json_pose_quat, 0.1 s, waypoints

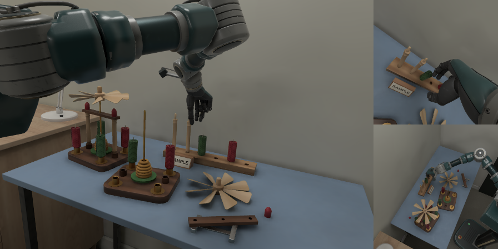R 676 -14 989, 0 -5 -100, 98 21 -1, 42, tips 15 18 124, 24 75 125, 7 75 125, -10 40 66, -21 39 59. Base. Camera -104 -580 1248, 76 59 -28, 62 -78 6
{"arm": {"position": [0.676, -0.014, 0.989], "rotation": [0.014, 0.627, 0.778, -0.019], "gripper": 0.042, "thumb": [0.015, 0.018, 0.124], "index": [0.024, 0.075, 0.125], "middle": [0.007, 0.075, 0.125], "ring": [-0.010, 0.040, 0.066], "little": [-0.021, 0.039, 0.059]}, "base": [0.000, 0.000, 0.000]}

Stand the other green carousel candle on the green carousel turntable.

{"arm": {"position": [0.733, -0.009, 0.955], "rotation": [0.021, 0.622, 0.782, -0.021], "gripper": 0.043}}
